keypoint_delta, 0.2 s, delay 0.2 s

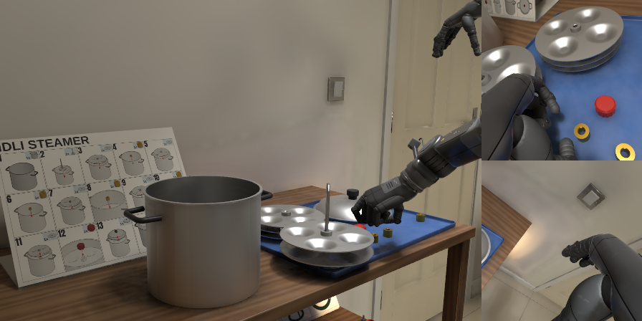R 601 -56 1363, 0 100 0, -64 0 77, 96, tips 15 -12 123, 21 106 124, 4 106 125, -13 107 122, -28 104 102. L 318 351 1072, 1 94 35, 100 -1 -1, 21, tips 17 -22 106, 17 -72 108, 6 -44 74, -10 -40 66, -22 -39 59. Base. Camera 403, 0 18 98, 100 0 0

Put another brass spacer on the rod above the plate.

R500500500 L500517511498501497507501501t500500500i500500500m500500500r500499499l500500500 B500500500
